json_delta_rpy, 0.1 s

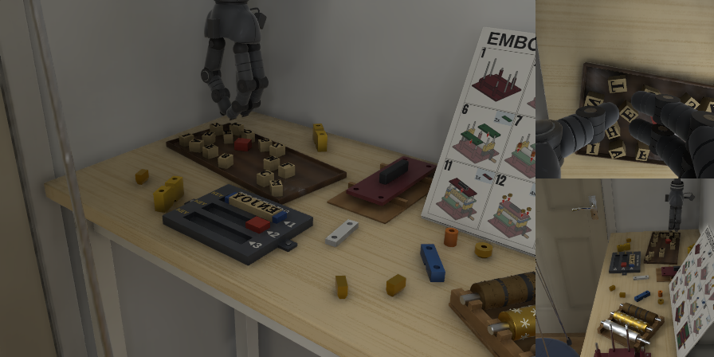R 834 14 67, -9 0 -100, -42 -91 3, 10, tips 0 -17 177, 15 16 178, -15 15 178. Base. Camera -155 -378 423, 86 28 -43, 31 -95 -2

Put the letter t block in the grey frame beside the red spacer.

{"arm": {"position": {"x": 2.0, "y": 0.9, "z": 0.3}}}
